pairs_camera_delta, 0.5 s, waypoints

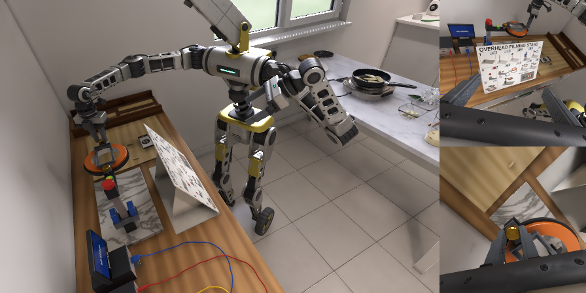R -496 -31 1003, 6 77 64, 100 -2 -7, 25. L 95 -118 767, -77 43 48, 6 -70 72, 110. Base. Camera 849, -5 -77 -64

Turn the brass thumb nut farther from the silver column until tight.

R: position x=-1 y=+1 z=+0 rotation rx=+0.1 ry=+1.6 rz=+1.3 grip=+10 | L: position x=+0 y=+0 z=+0 | base forward=+0 left=+0 turn_left=+0.0
